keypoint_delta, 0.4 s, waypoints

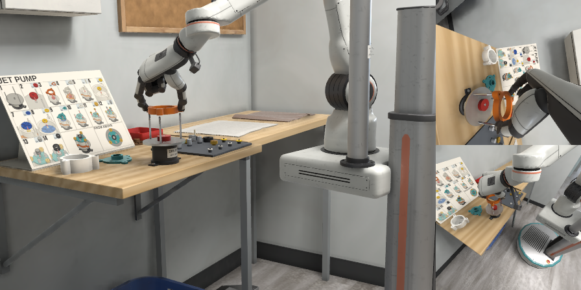R -164 154 1525, 3 82 57, -100 -1 7, 55, tips 22 14 177, 21 117 178, 9 64 89, -14 61 79, -31 59 73. Base. Camera 1174, 0 18 98, 100 2 0

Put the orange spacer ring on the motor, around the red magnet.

R499525501485499502515500500t500516499i501484499m500500500r500500500l501500500 B500500500
